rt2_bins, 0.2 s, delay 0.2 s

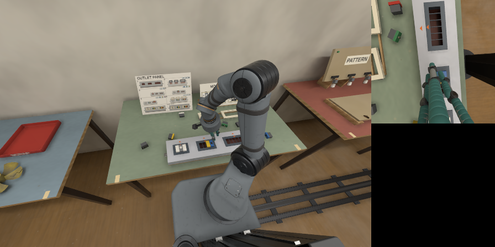R 403 -95 108, 4 -32 -95, -79 -59 16, 27. Base. Camera 13 156 761, 62 -11 -78, -17 -99 0

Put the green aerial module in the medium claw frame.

0 150 104 128 132 130 168 118 128 128 128
